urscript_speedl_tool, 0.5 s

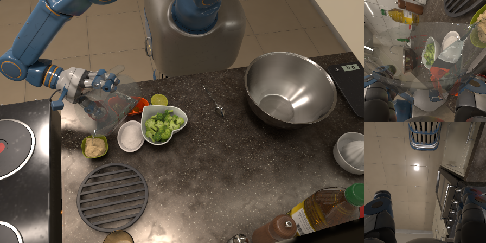R -352 491 813, 0 100 0, 22 0 -98, 115, tips 0 -72 116, 15 70 117, -15 70 117. L -177 629 456, 91 36 -20, -39 91 -12, 105, tips 0 69 117, 15 -60 118, -15 -57 119. Camera 752, 4 85 53, 100 -5 0

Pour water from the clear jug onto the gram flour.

speedl(in_tool([0.000, 0.000, 0.000, 0.00, 0.00, 0.00]), a=5) # right
rq_move(0) # right
set_thumb([0.000, 0.000, 0.000]) # right
set_index([0.000, 0.000, 0.000]) # right
set_middle([0.000, 0.000, 0.000]) # right
speedl(in_tool([0.001, -0.001, -0.001, 0.01, 0.00, 0.02]), a=5) # left
rq_move(56) # left
set_thumb([0.000, 0.000, 0.000]) # left
set_index([0.000, 0.000, 0.000]) # left
set_middle([0.000, 0.000, 0.000]) # left
